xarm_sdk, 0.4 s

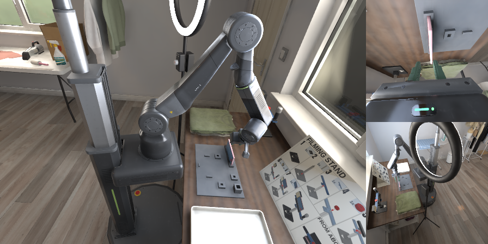R 480 4 125, 13 55 -82, -97 23 0, 32. Base. Camera 32 -608 743, 19 79 -59, 98 -19 6
arm.set_servo_cartesian([479.9, 3.7, 125.2, -179.9, 34.8, -103.3])
arm.set_gripper_position(248)
base.move(0.0, 0.0, 0.0)

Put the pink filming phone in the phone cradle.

arm.set_servo_cartesian([464.8, -0.3, 116.5, -180.0, 34.8, -103.3])
base.move(0.2, 0.0, 0.0)
